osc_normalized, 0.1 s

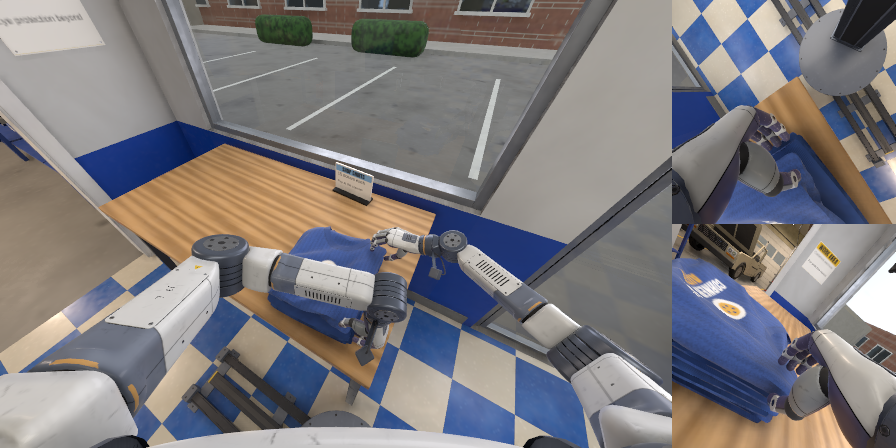R 585 -149 90, 21 45 -87, 38 78 50, 42, tips 15 19 124, 21 76 126, 4 75 125, -13 76 122, -27 77 110. L 335 -37 89, 30 62 -73, 32 65 69, 42, tips 14 -18 124, 21 -76 125, 4 -75 125, -12 -76 122, -28 -77 110. Base. Head 0 46. Camera 131 0 694, 70 0 -72, 0 -100 0

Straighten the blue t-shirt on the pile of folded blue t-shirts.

[-0.008, -0.015, 0.025, 0.000, 0.000, 0.000, 0.13, 0.000, 0.000, 0.000, 0.000, 0.000, 0.000, 0.000, 0.000, 0.000, 0.000, 0.000, 0.000, 0.000, 0.000, 0.000, -0.017, -0.028, 0.012, -0.017, 0.004, 0.000, 0.12, 0.000, 0.000, 0.000, 0.000, 0.000, 0.000, 0.000, 0.000, 0.000, 0.000, 0.000, 0.000, 0.000, 0.000, 0.000, 0.000, 0.000, 0.000, 0.000, 0.000]
